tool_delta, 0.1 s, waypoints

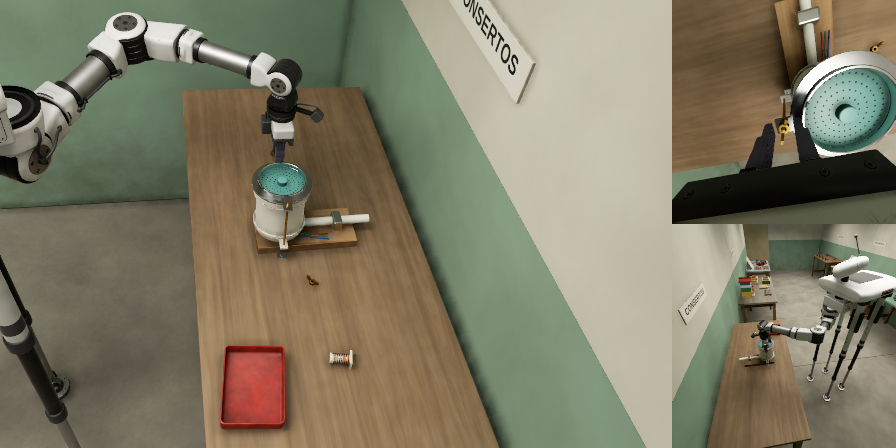R -19 991 1137, -1 100 1, 21 1 -98, 27. Base. Camera 1200, 9 73 68, 99 -13 0

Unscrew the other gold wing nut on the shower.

R502499499500500500503 B500500500
